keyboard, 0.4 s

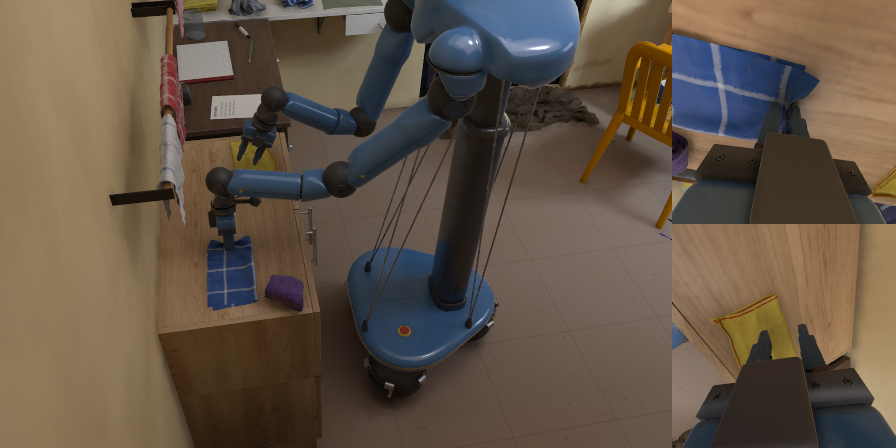R -261 1210 1499, -41 91 -8, -90 -42 -7, 40. L -295 1310 1233, 1 100 -7, -17 8 98, 17. Base. Camera 2124, 1 71 71, 100 -1 0

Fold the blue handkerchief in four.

L> d1 r1 s6 k2 x10
